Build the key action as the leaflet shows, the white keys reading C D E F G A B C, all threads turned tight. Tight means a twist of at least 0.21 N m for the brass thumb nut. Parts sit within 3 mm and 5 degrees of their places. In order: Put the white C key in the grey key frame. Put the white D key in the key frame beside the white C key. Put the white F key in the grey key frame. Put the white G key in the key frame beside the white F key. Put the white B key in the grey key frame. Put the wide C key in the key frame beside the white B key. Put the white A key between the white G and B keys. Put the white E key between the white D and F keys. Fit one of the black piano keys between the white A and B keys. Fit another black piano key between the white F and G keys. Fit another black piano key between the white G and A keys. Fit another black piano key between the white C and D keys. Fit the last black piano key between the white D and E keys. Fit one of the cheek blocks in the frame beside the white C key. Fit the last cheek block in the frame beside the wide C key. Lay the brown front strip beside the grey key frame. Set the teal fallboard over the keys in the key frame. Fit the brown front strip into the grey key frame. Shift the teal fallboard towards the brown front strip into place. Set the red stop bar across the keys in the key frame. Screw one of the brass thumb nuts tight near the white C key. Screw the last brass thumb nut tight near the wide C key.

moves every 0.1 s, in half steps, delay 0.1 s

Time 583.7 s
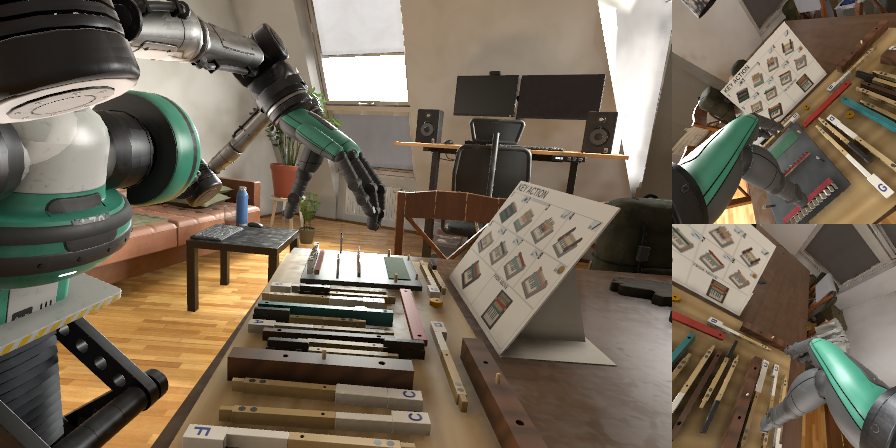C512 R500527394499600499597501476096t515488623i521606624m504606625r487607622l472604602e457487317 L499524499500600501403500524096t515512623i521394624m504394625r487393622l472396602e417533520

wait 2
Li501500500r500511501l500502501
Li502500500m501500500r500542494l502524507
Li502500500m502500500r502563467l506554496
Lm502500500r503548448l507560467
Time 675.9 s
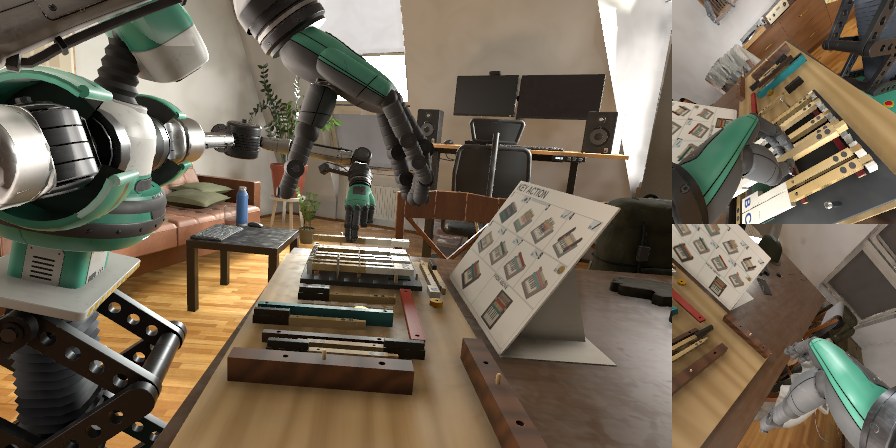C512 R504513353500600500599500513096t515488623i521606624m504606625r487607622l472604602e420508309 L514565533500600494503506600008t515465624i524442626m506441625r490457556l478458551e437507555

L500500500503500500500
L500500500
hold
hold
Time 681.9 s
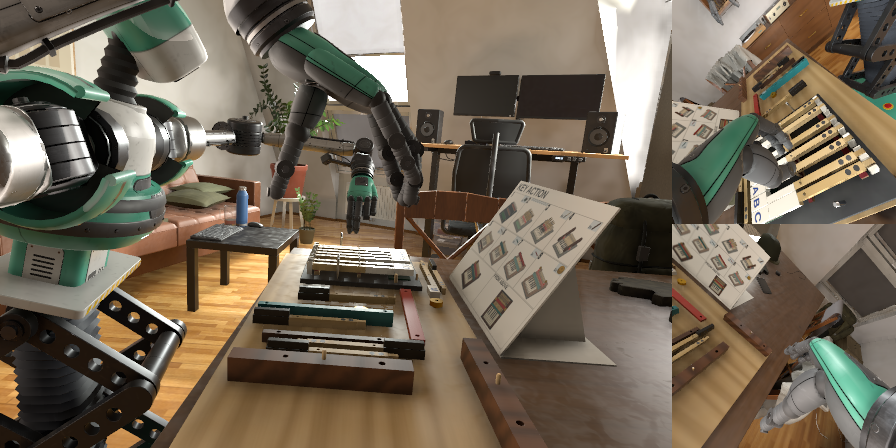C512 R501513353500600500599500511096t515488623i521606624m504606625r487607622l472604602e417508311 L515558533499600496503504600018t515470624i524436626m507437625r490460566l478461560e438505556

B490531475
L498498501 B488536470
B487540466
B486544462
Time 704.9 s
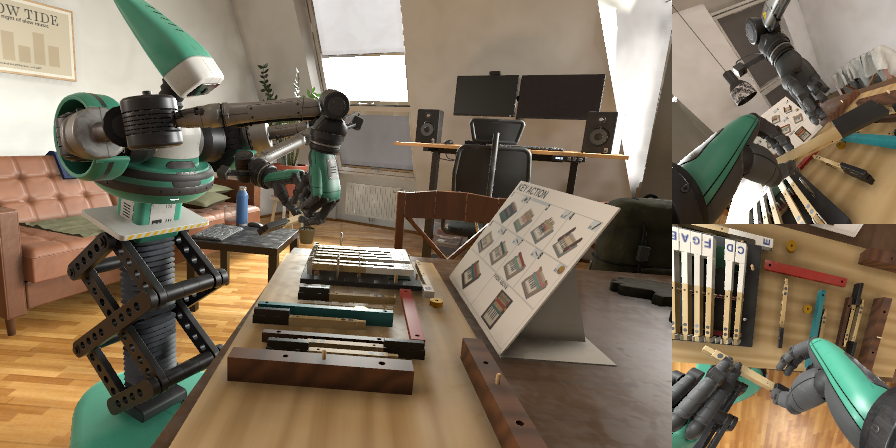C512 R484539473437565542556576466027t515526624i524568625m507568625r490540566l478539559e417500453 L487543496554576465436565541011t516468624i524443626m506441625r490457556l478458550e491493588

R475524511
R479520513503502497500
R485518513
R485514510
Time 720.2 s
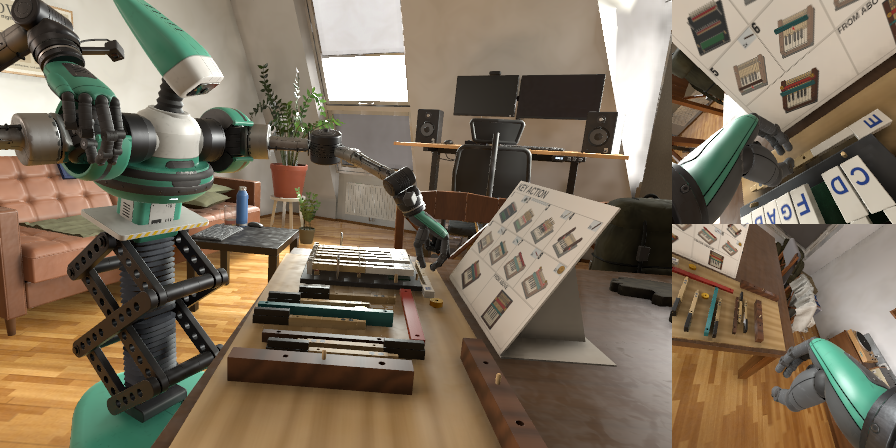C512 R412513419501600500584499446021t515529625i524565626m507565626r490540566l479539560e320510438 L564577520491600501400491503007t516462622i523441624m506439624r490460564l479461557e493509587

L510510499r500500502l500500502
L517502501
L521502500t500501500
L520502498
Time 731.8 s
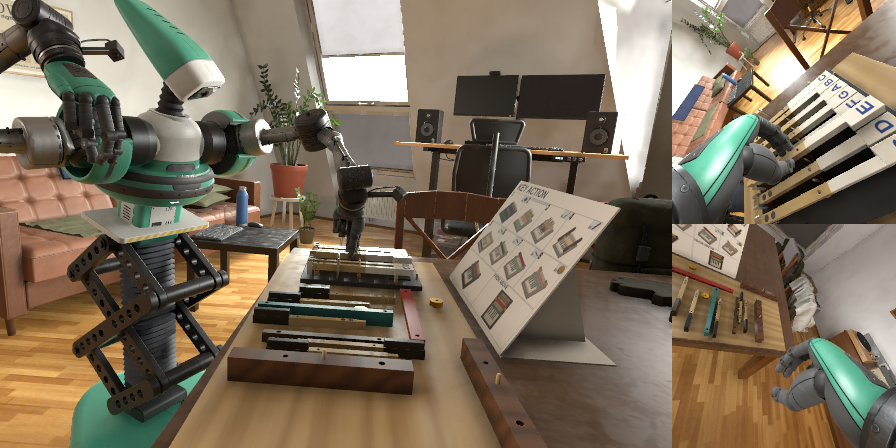C512 R412513419501600500584499446021t515529625i524565626m507565626r490540566l479539560e321512437 L515570515494600504496504400009t515465624i524441625m507441626r490457556l478458551e485498561

L500504500
L500506500500498500500
hold
hold
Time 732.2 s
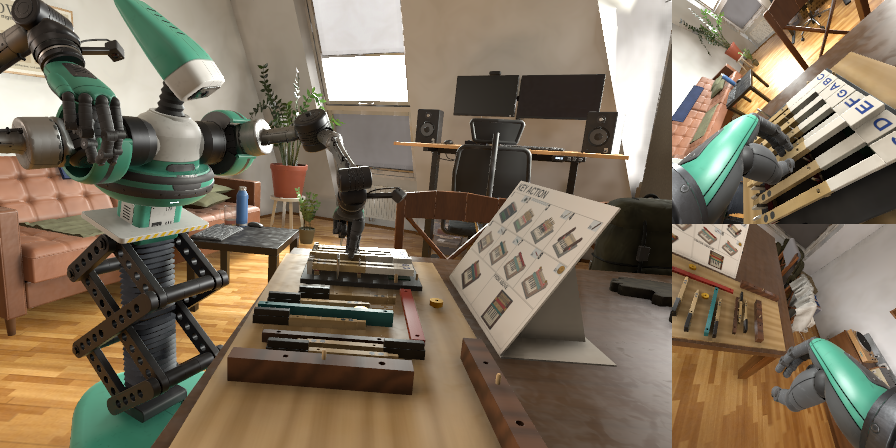C512 R412513419501600500584499446021t515529625i524565626m507565626r490540566l479539560e321512437 L515570515494600504495504400009t515465624i524441625m507441626r490457556l478458551e485498561

hold
Lt500496499i500502500m500502499
Lt499500500i500501500m500501500
Lt500501500i500499500m500499500
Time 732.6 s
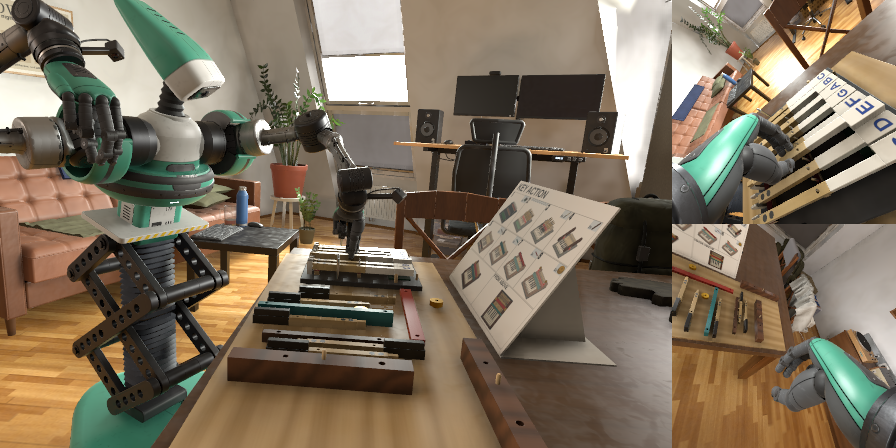C512 R412513419501600500584499446021t515529625i524565626m507565626r490540566l479539560e321512437 L515571515494600504496504400009t515465624i524441626m507441626r490457556l478458551e485498560

Lt500501500i500498500m500498500
Lt500502500i500497500m500497500
Lt500503500i500497500m500496500r500502502l500501501
Lr500501504l501503503
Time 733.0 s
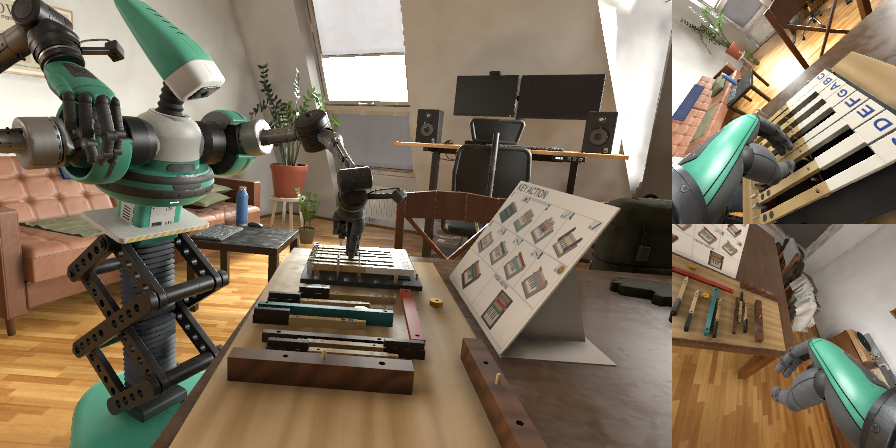C512 R412513419501600500584499446021t515529625i524565626m507565626r490540566l479539560e321512437 L515570515494600504496504400014t515467625i524438625m507438626r490457556l478458551e485498560

Lr500503505l501502505
Lr500501506
Lm500501500
Lr500499503l500500502
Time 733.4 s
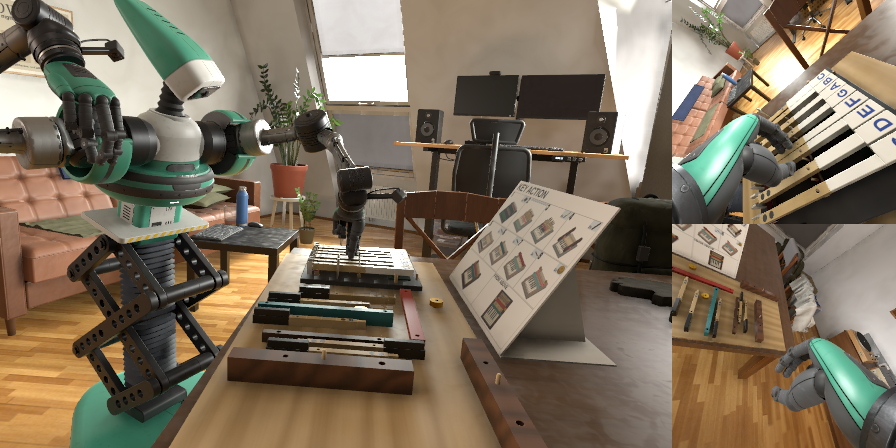C512 R412513419501600500584499446021t515529625i524565626m507565626r490540566l479539560e321512437 L515570515494600504496504400017t515469625i524437625m507436626r490460562l479461556e485498560

L500498503r500500502
Lr500500502l500500502
L500498500
L500490500r500500501l500500501
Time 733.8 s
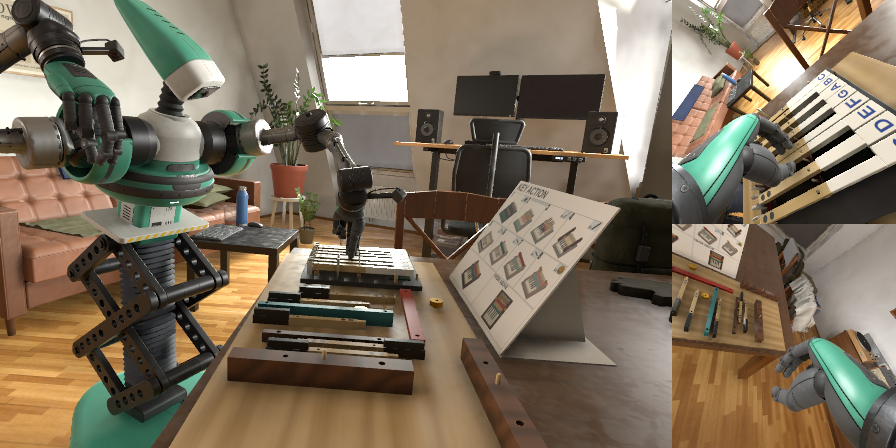C512 R412513419501600500584499446021t515529625i524565626m507565626r490540566l479539560e321512437 L515570515494600504496504400017t515469625i524437625m507437626r490460565l478461558e486498561

L500472500
L497452497500508500500
L495438488500524500500
L490444479502542499500e487456501
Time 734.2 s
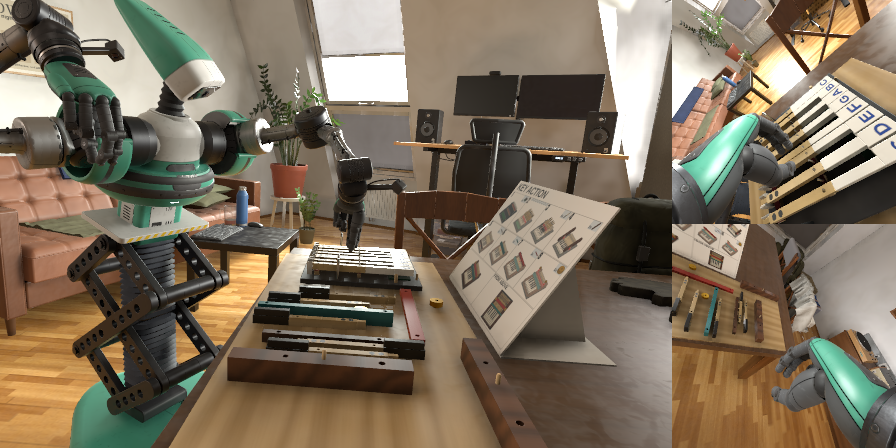C512 R412513419501600500584500446021t515529625i524565626m507565626r490540566l479539560e321512437 L514564515494600504492504400017t515469625i524437625m507437626r490460566l478461559e485496561

L488468471502558499500e486460496
L487490467502568499500
L485500465500572500500
L485500465499574498500
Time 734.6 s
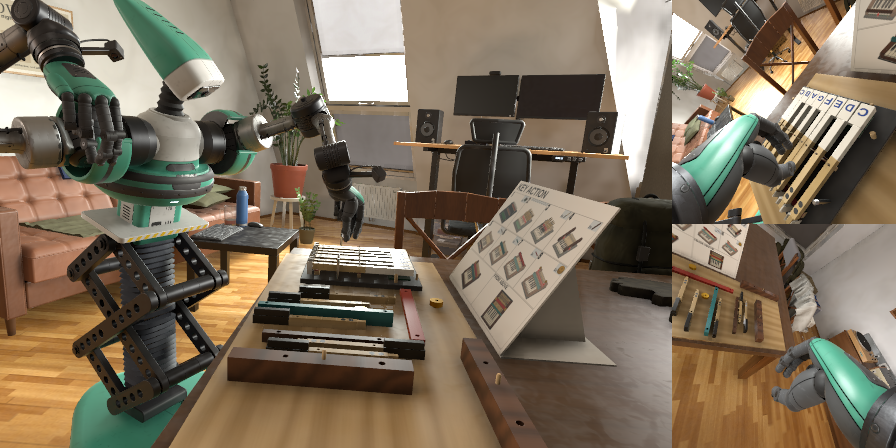C512 R412513419501600500584500446021t515529625i524565626m507565626r490540566l479539560e321512437 L512558509497600507453505412017t515469625i524437625m507437626r490460566l478461559e483488561

L484500464499576498500e497474518
L484500464499576498500e497474518
L484500464500576500500e500478521
L485502465498576501500e504482529
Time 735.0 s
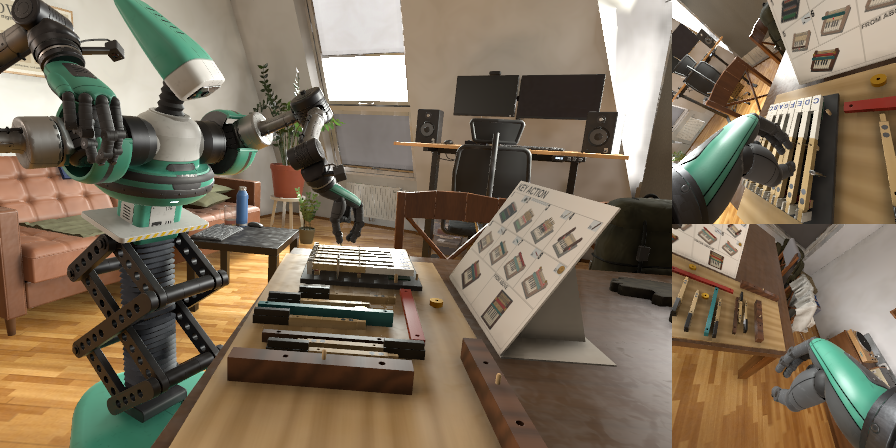C512 R412513419501600500584499446021t515529625i524565626m507565626r490540566l479539560e321511437 L510558501502600507415505447017t515469625i524437625m507437626r490460566l478461559e483484564

L485498465497576500500
L485500465497574500500
L485498465497574500500
L485500465498576501500e510496539
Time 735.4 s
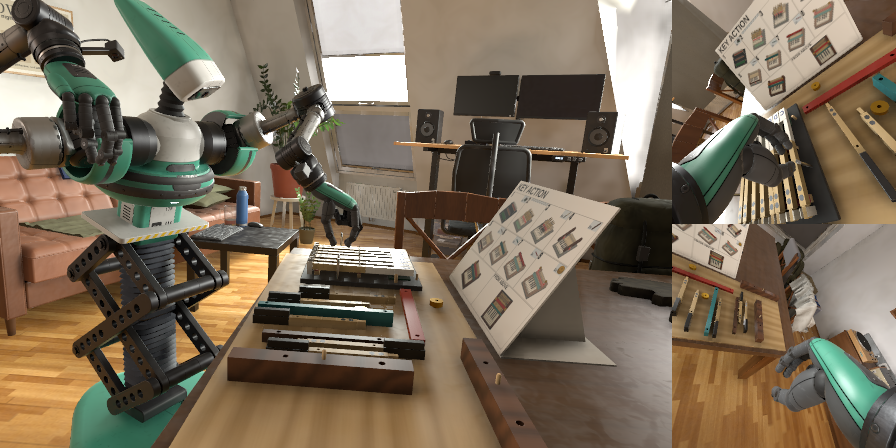C512 R412513419501600500584499446021t515529625i524565626m507565626r490540566l479539560e321512437 L507558494505600504400505497017t515469625i524437625m507437626r490460566l478461559e484481570

L485500465497576503500e510498539
L487500464497576503500e512504538
L487500464497576503500e513512536
L485502465497576503500e515520532
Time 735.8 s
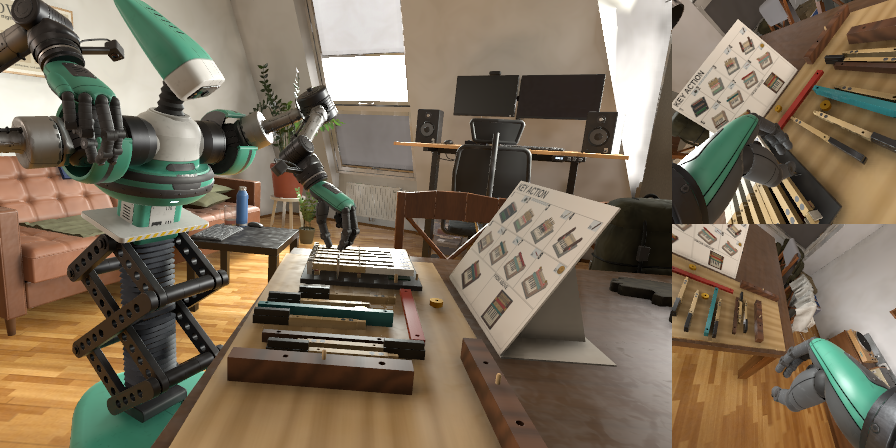C512 R412513419501600500584499446021t515529625i524565626m507565626r490540566l479539560e321511437 L504558486506600501413504548017t515469625i524437625m507437626r490460566l478461559e486481577

L487502467497574503500e514522528
L488498465497574503500e513524521
L488500465497576503500e512528511
L488502462497574503500
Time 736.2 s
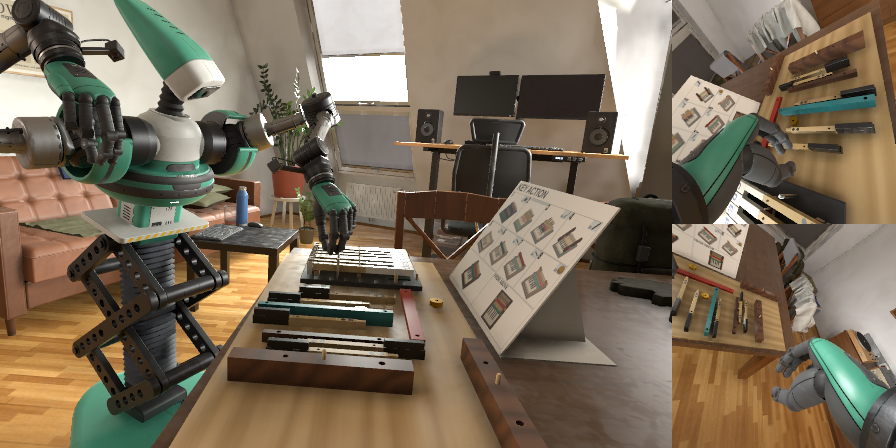C512 R412513419501600500584499446021t515529625i524565626m507565626r490540566l479539560e321512437 L501558479504600498449504586017t515469625i524437625m507437626r490460566l478461559e488485582

L490506464495570504500
L492526470498558504500
L496552480498542504500
L497564487500526503500
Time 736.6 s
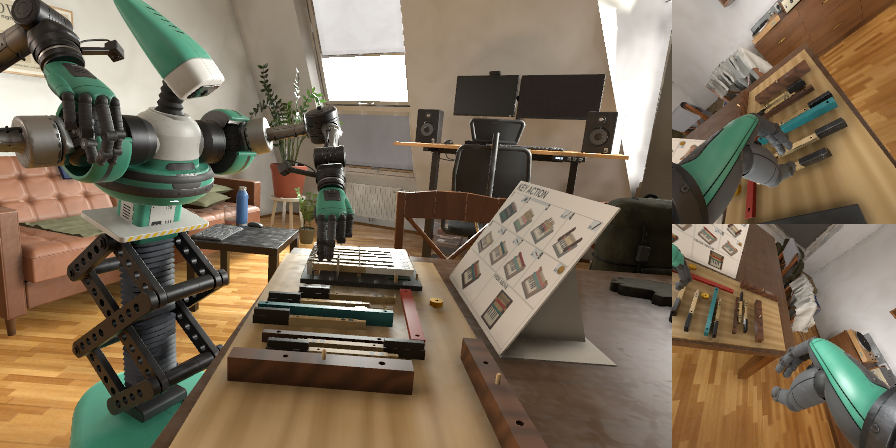C512 R412513419501600500584499446021t515529625i524565626m507565626r490540566l479539560e320511438 L499561472502600496491504600017t515469625i524437625m507437626r490460566l478461559e491494581

L499556496
L499532498e502516493
Le500502497
L498504501
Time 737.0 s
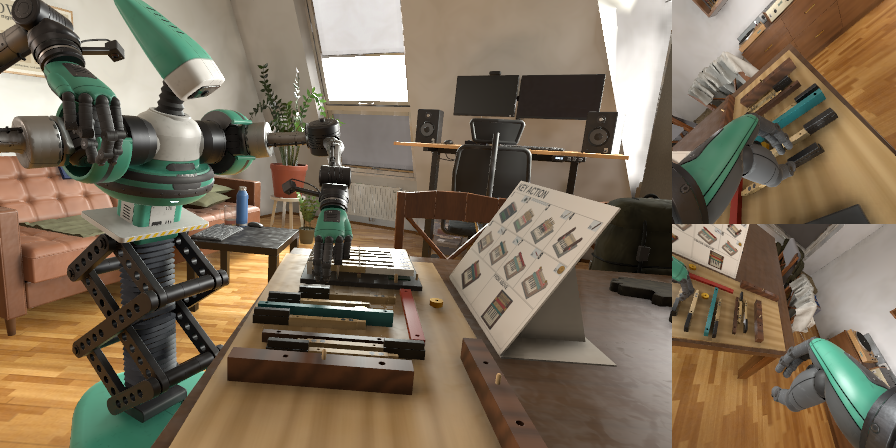C512 R412513419501600500584499446021t515529625i524565626m507565626r490540566l479539560e320511437 L499571471501600496499504600017t515469625i524437625m507437626r490460566l478461559e492502578

hold
hold
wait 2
L503512497497502500500
L506524495494502500500
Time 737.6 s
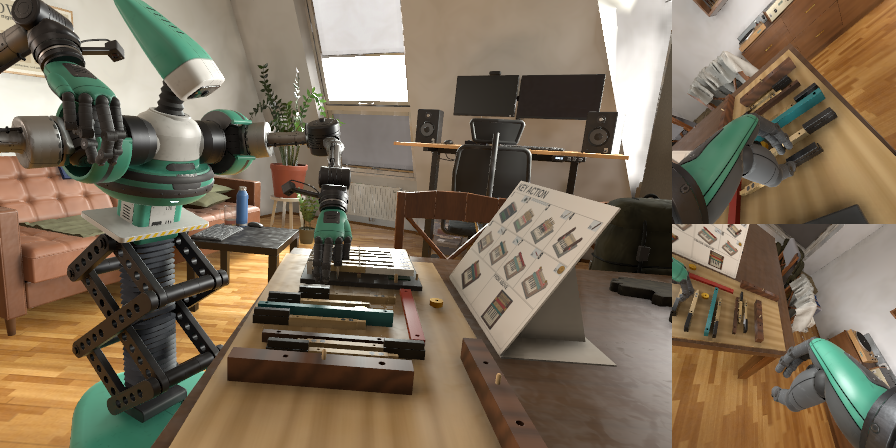C512 R412513419501600500584499446021t515529625i524565626m507565626r490540566l479539560e320511437 L499571471501600496499504600017t515469625i524437625m507437626r490460566l478461559e492502578

L505532496
L502528499
L500520500
hold
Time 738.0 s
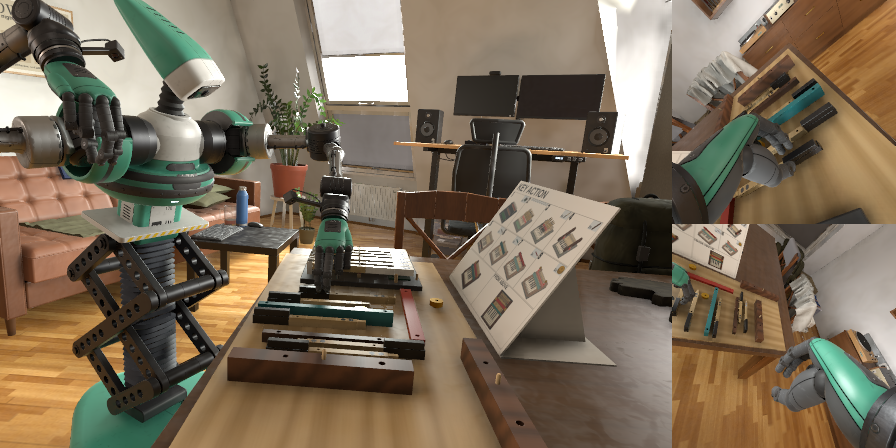C512 R412513419501600500584500446021t515529625i524565626m507565626r490540566l479539560e320511437 L500577471501600493500507600017t515469625i524437625m507437626r490460566l478461559e492506578

hold
hold
Lt500494500i500505500m500506500
hold
Lt500494500i500506500m500506500
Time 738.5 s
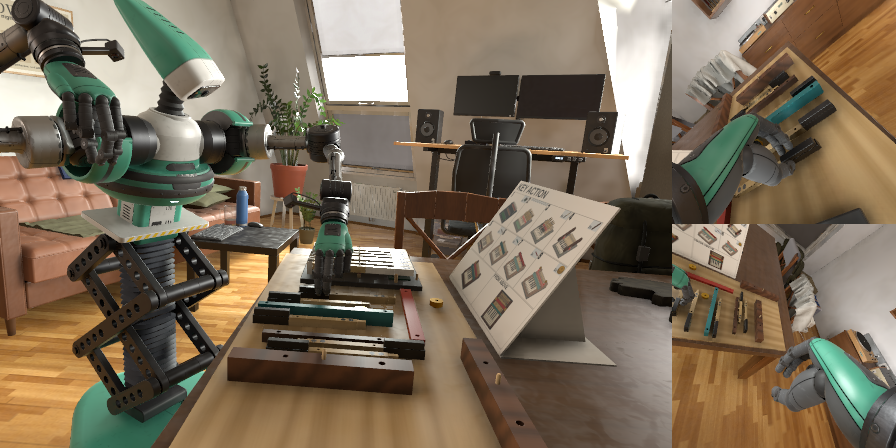C512 R412513419501600500584499446021t515529625i524565626m507565626r490540566l479539560e320511437 L500578471501600493500507600011t515466625i524440626m507440626r490460566l478461559e492507578

Lt500499500i500506500m500501499
Lt501495498i499502499m499504498
L498500501t501488496i499504498m499506497r500500498l501500499
Lt502481493i498506497m499508496r500500497l501499497
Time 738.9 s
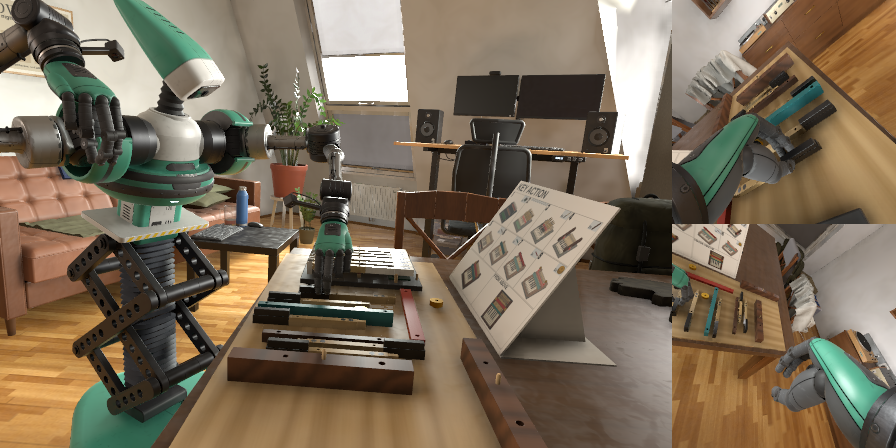C512 R412513419501600500584499446021t515529625i524565626m507565626r490540566l479539560e320511437 L500578471501600493500507600008t515466625i524442626m506442626r490460566l478461559e492507578

Lt502481493i498508497m499509496r500500497
L500488500r500500497l501500498
L500468500i499508497m500509496r500500497l500500498e500482503
L501436502r500500497l500500498e499466508
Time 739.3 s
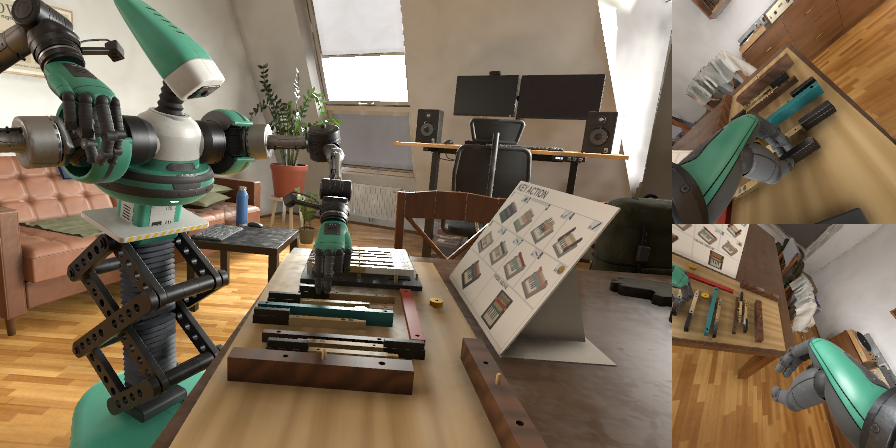C512 R412513419501600500584500446021t515529625i524565626m507565626r490540566l479539560e320511437 L500577471501600493500507600006t515464624i523442625m506443626r490460562l479460556e492507578

L501404502500498500500r500500497l500500498e498454513
L505392512500486500500r500499497l500499498e494436524
L511402528500464500500e489422533
L518436542502442499500
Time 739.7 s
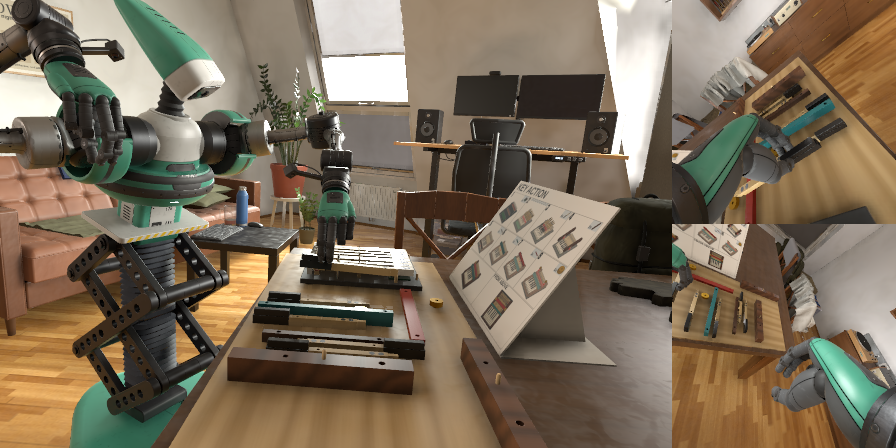C512 R412513419501600500584500446021t515529625i524565626m507565626r490540566l479539560e321512437 L501559472501600493493507600006t515464624i524443625m507442626r490459558l479460553e492498581

L522468550502428499500r499499498l500499498
L525494555503422500500
L526502557503420500500
L526502557503420497500r500498499e485466498
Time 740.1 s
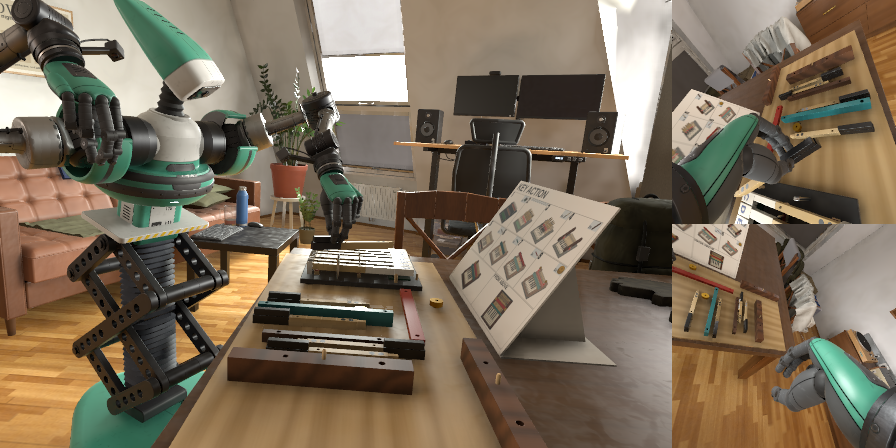C512 R412513419501600500584499446021t515529625i524565626m507565626r490540566l479539560e321512437 L505552482504600495447507585006t515464624i524443625m507442626r490458556l478458551e488483587

L525500555503420497500e485470489
L525500555504420499500e487476482
L526500557504420499500e490484479
L526500557504420499500e490488474
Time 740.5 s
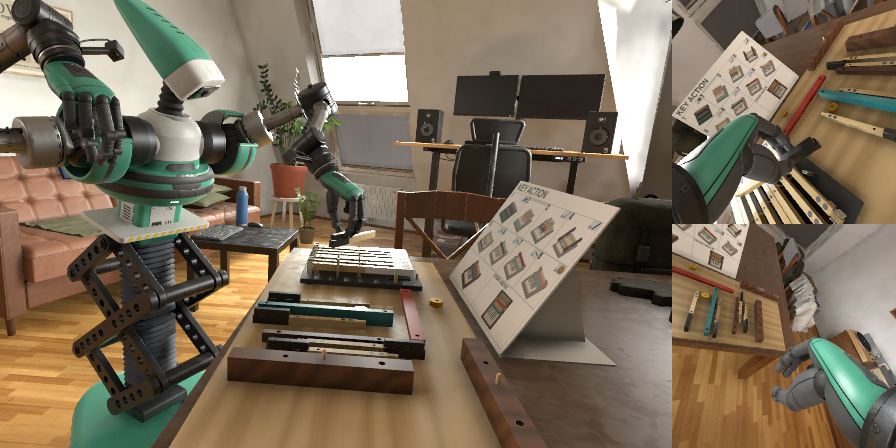C512 R412513419501600500584499446021t515529625i524565626m507565626r490540566l479539560e321511437 L510552494506600498411506544006t515464624i524443625m507442626r490457556l478458551e486478587

L526502554504418499500e492492470
L526502554504418502500e494496468
L525500555504420502500e495500470
L526502557504420502500e499508472
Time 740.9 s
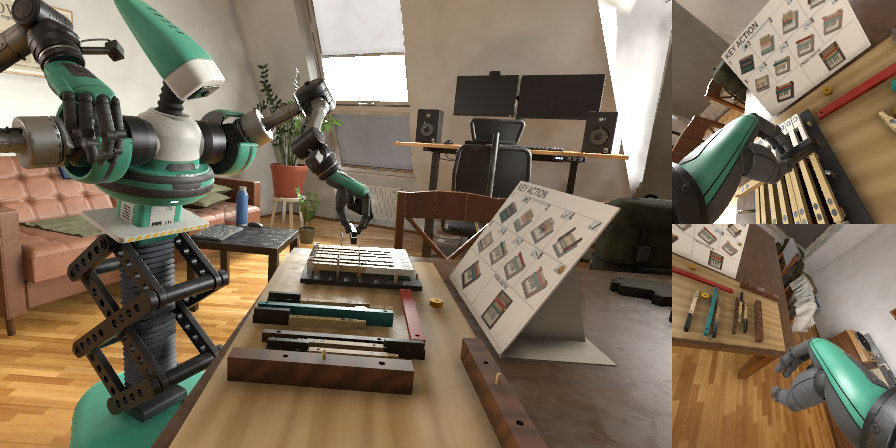C512 R412513419501600500584499446021t515529625i524565626m507565626r490540566l479539560e321511437 L515552505505600503401505491006t515464624i524443625m507442626r490457556l478458551e484476582

L526502557504418502500e500512473
L526500557504418502500e502514475
L525502555504420502500e504518478
L525500555503420503500e507520483
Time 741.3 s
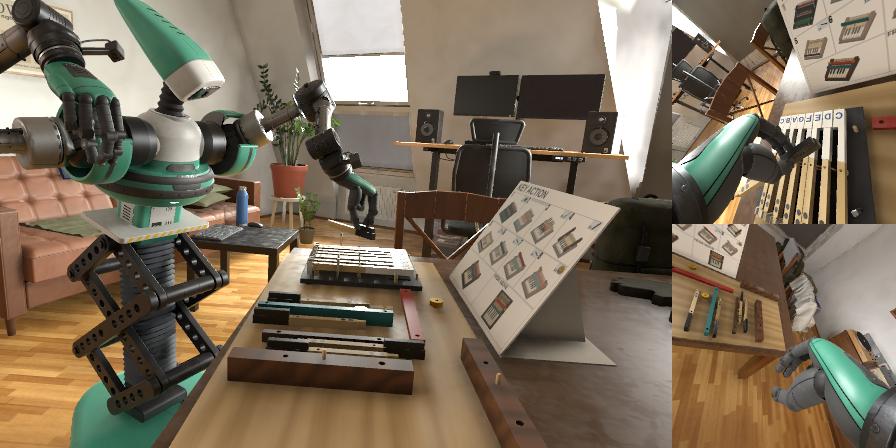C512 R412513419501600500584500446021t515529625i524565626m507565626r490540566l479539560e321512437 L520552516502600506421505439006t515464624i524443625m507442626r490457556l478458551e484477578

L525502555503420503500
L525502555501422502500
L526500554501424502500
L522512547501434502500
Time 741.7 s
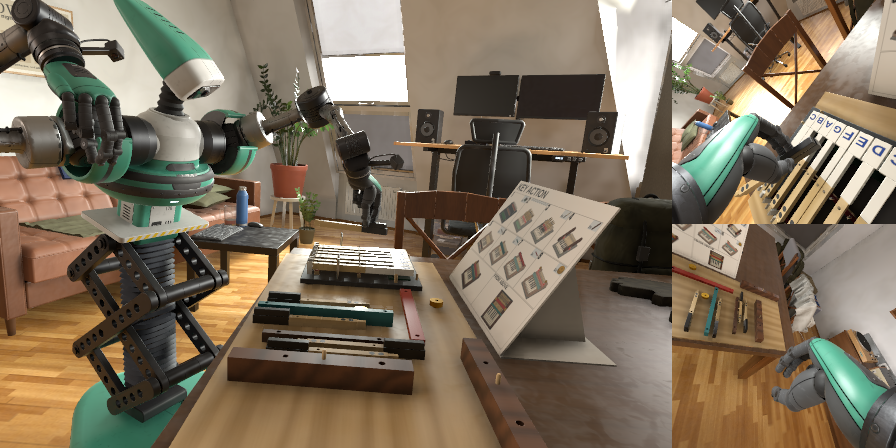C512 R412513419501600500584499446021t515529625i524565626m507565626r490540566l479539560e320511437 L525553528497600506464504407006t515464624i524443625m507442626r490457556l478458551e486482576

L517534538501446502500
L510548526501464502500e509530492
L505546514
L501532504500496500500
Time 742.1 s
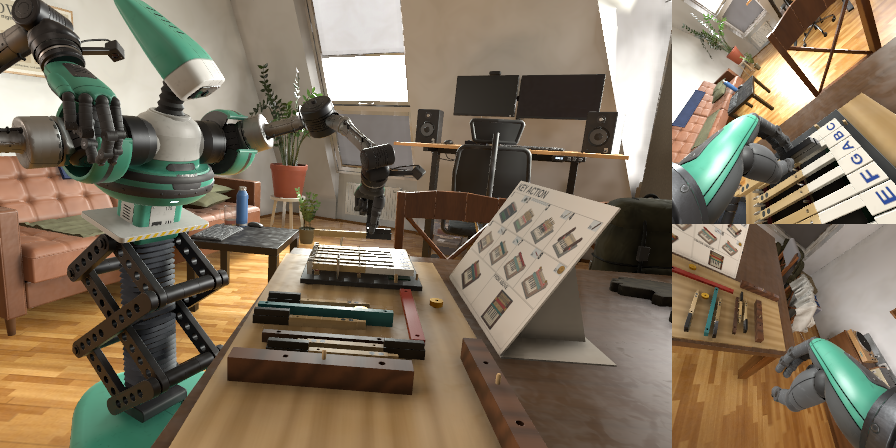C512 R412513419501600500584499446021t515529625i524565626m507565626r490540566l479539560e320511437 L528560535494600505497505400006t515464624i524443625m507442626r490457556l478458551e488488575

hold
hold
hold
hold
L499500498
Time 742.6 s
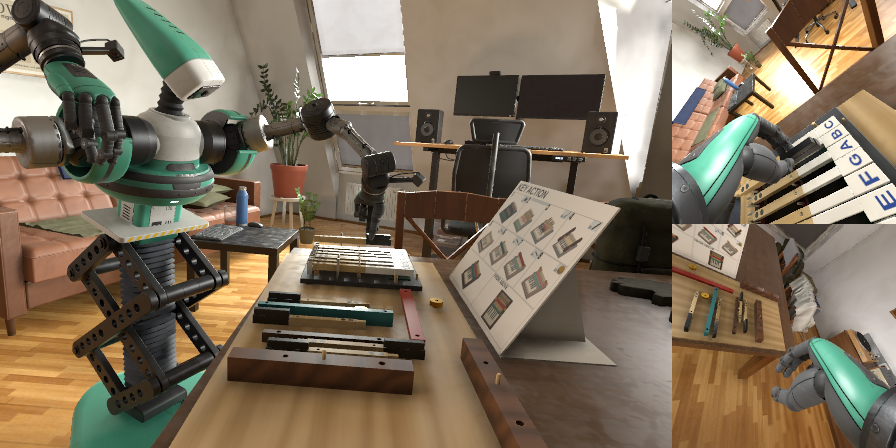C512 R412513419501600500584499446021t515529625i524565626m507565626r490540566l479539560e321511437 L528563535494600505497505400006t515464624i524443625m507442626r490457556l478458551e489490575

L499502498
L499506498
L499510498498500501500
L497510500
L498510501
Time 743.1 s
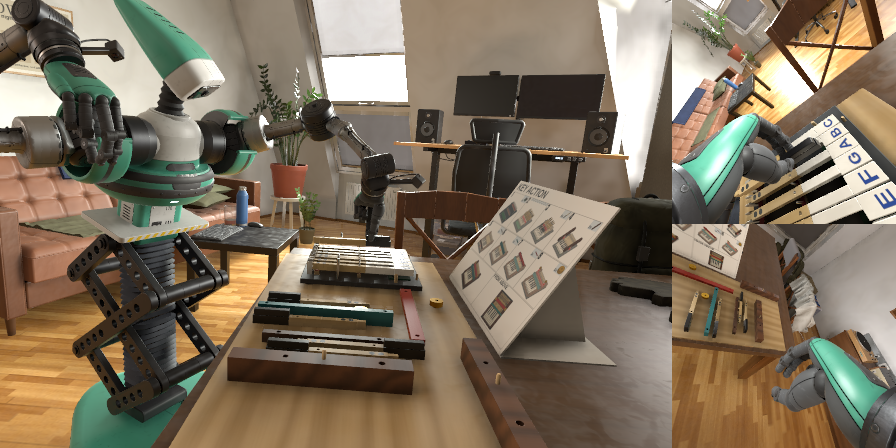C512 R412513419501600500584499446021t515529625i524565626m507565626r490540566l479539560e321511437 L528564535494600505497505400006t515464624i524443625m507442626r490457556l478458551e489491575

L500508500
L500508500
L500508500
L498508501500498500500
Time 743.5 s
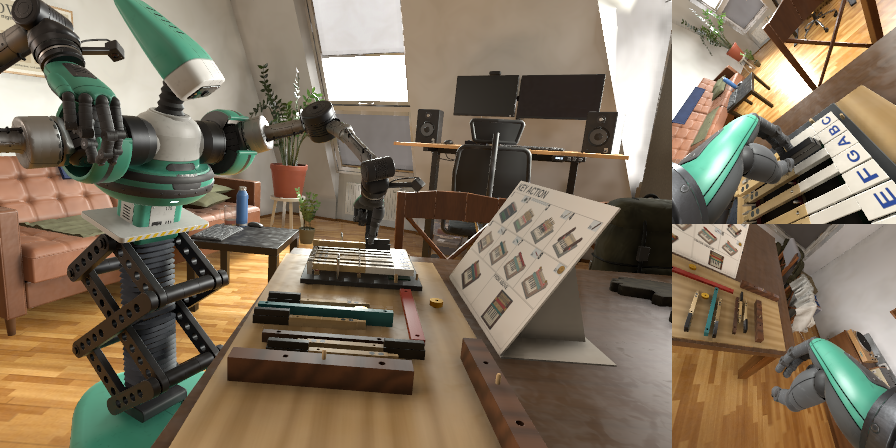C512 R412513419501600500584499446021t515529625i524565626m507565626r490540566l479539560e321511437 L528566534493600504497504400006t515464624i524443625m507442626r490457556l478458551e489492575

L500506503
L498504501
L500502500
L499502498500502500500
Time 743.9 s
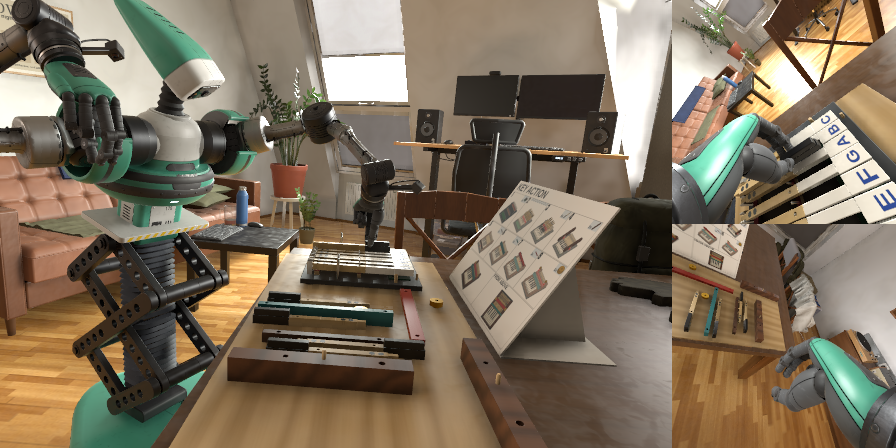C512 R412513419501600500584499446021t515529625i524565626m507565626r490540566l479539560e321511437 L528567535493600504498504400006t515464624i524443625m507442626r490457556l478458551e489492575

L500500497500504500500
L499500496500506500500
L500500497
L500502500500500500500
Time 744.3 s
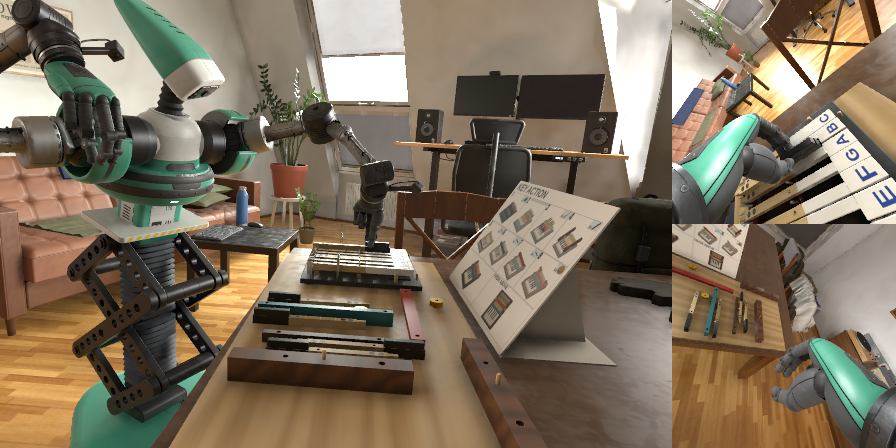C512 R412513419501600500584499446021t515529625i524565626m507565626r490540566l479539560e321511437 L528568534494600505496504400006t515464624i524443625m507442626r490457556l478458551e489493574

L498506501500496500500
L498508501
L500508500
L500508500
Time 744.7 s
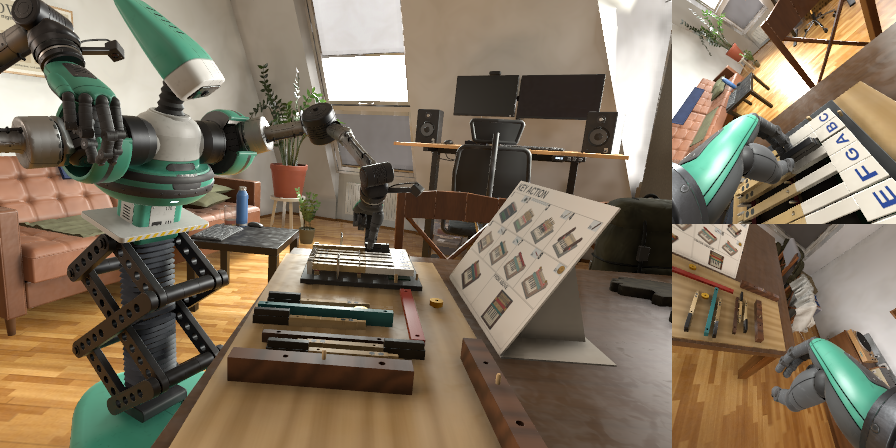C512 R412513419501600500584499446021t515529625i524565626m507565626r490540566l479539560e321511437 L528569534494600505497504400006t515464624i524443625m507442626r490457556l478458551e489493574

L500508500
L500506500t502483494i498508497
hold
hold
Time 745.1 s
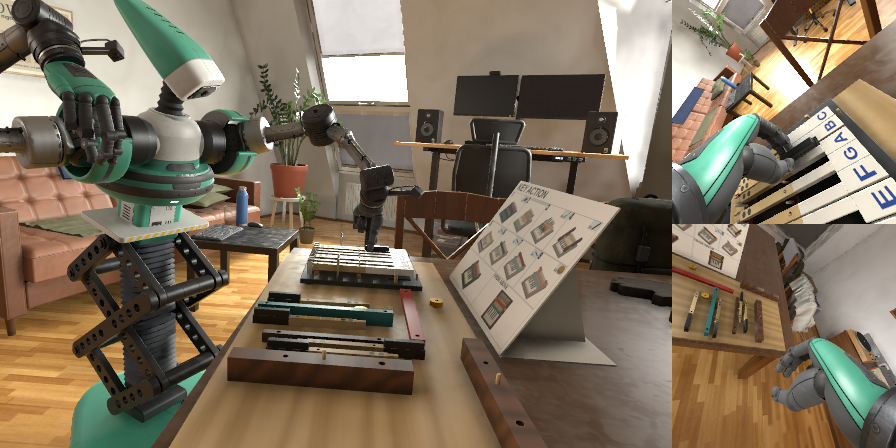C512 R412513419501600500584499446021t515529625i524565626m507565626r490540566l479539560e321511437 L528570534494600505497504400006t515464624i524443625m507442626r490457556l478458551e489494574

hold
Lt501491497i500504498m499505498
Lt501500500i501500500m500501500
Lt500501500i500499500m500499500
Lt500501500i499498500m500498500
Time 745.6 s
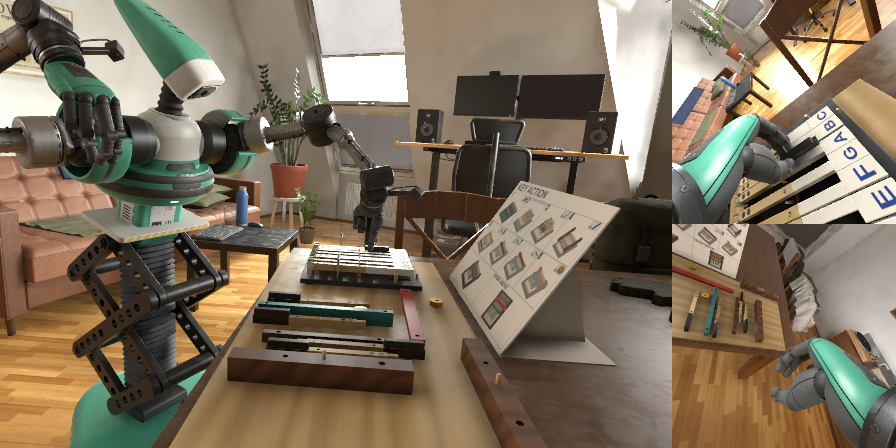C512 R412513419501600500584499446021t515529625i524565626m507565626r490540566l479539560e321511437 L528571534494600505497504400008t515465624i524442625m506442626r490457556l478458551e489494574

Lt500502500i499498500
Lt500502500i500497500m500497500
Lt500503500m500497500
hold
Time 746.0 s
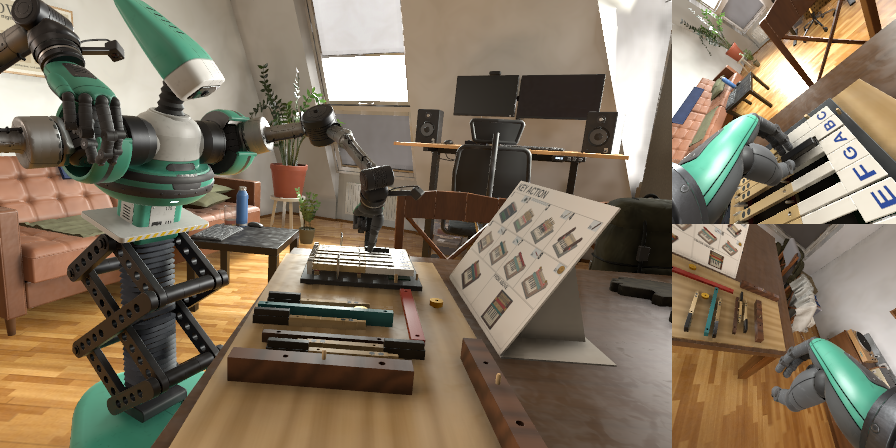C512 R412513419501600500584499446021t515529625i524565626m507565626r490540566l479539560e321511437 L528571534494600505497504400014t515467625i523439625m507439626r490457556l478458551e489494574

hold
hold
Lm500499499r500502502l500501502
Lr500501504l500501503
L498498501i500499500r500502507l501503504
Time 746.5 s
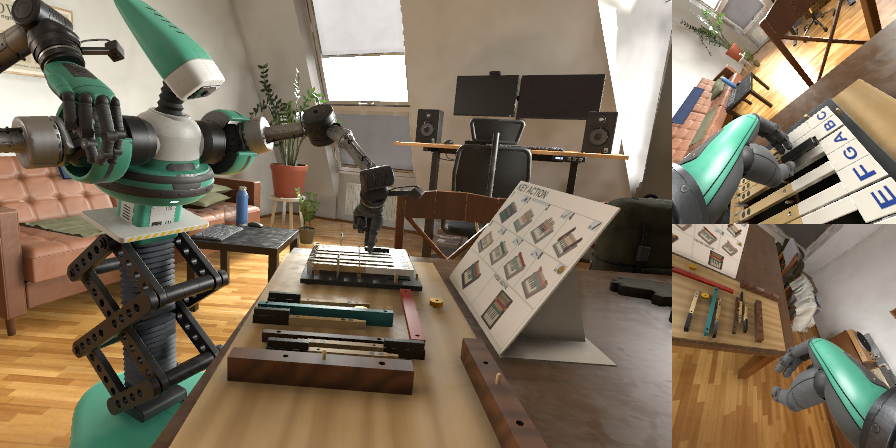C512 R412513419501600500584499446021t515529625i524565626m507565626r490540566l479539560e321511437 L528571534494600505497504400017t515469624i523438625m507437625r490458557l478459552e489494574

Ll501501505
L500488500m500501500r500501504
L500472500r500501503l500500503
L496452493499508498500r500500502
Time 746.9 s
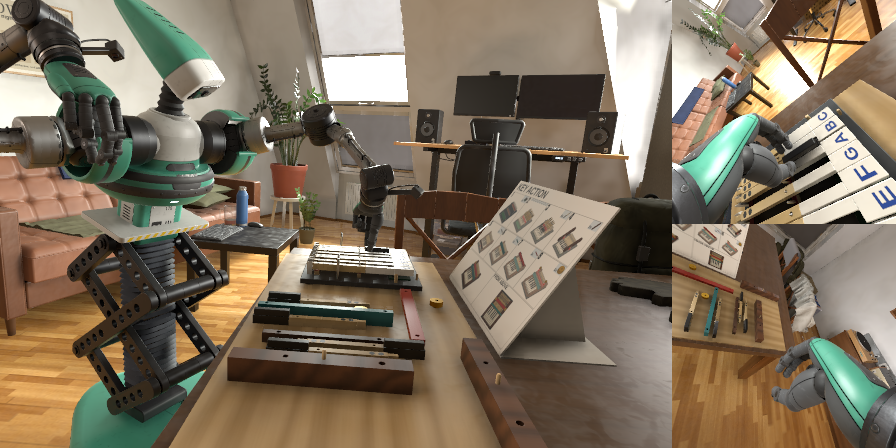C512 R412513419501600500584499446021t515529625i524565626m507565626r490540566l479539560e321511437 L528569534494600504497504400017t515469624i524437625m507437625r490459564l479460557e489494574

L487438482499524498500r500500502l500500502e490456504
L478444466500542500500e483452499
L469468453502558499500
L466488442502568499500
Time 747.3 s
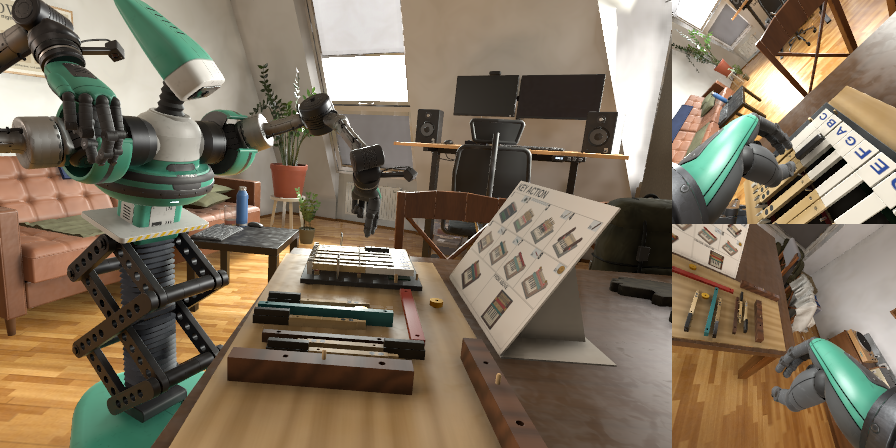C512 R412513419501600500584499446021t515529625i524565626m507565626r490540566l479539560e321512437 L525559530495600505477504403017t515469624i524437625m507437625r490460566l478461559e487487575

L463500439502574499500
L464500438499576498500e488476495
L462500438499576498500e487474498
L461500441499576498500e490478501
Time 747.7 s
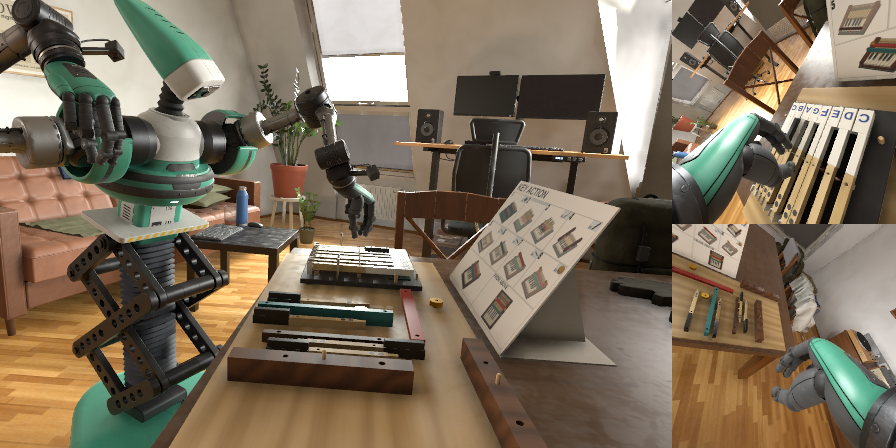C512 R412513419500600500584500446021t515529625i524565626m507565626r490540566l479539560e321511437 L518558517500600507432505427017t515469624i524437625m507437625r490460566l478461560e485482573

L462498438499576498500e493482504
L461500441497576500500e494484508
L462500438497576500500
L463500439497576500500
